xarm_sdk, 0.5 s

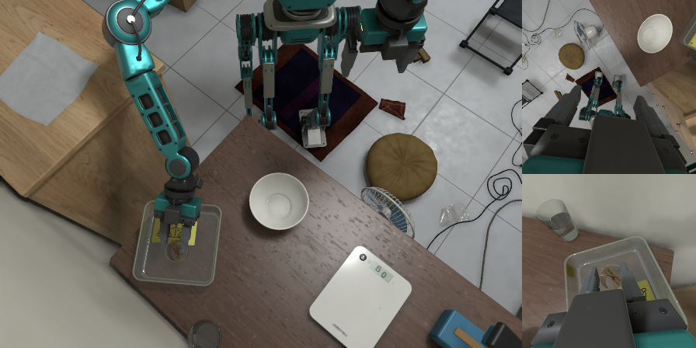R 677 -384 92, 72 -23 -65, -30 -96 1, 38. L 438 51 408, 0 0 -100, 0 -100 0, 94. Camera 850 -195 1024, -33 3 -94, 9 100 0
right.set_servo_cartesian([677.2, -384.4, 92.5, 179.2, -49.5, -16.6])
right.set_gripper_position(344)
left.set_servo_cartesian([437.6, 50.9, 408.1, 180.0, -0.1, 0.1])
left.set_gripper_position(850)

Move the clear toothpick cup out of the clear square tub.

right.set_servo_cartesian([679.7, -387.0, 81.0, 179.5, -38.1, -8.3])
right.set_gripper_position(737)
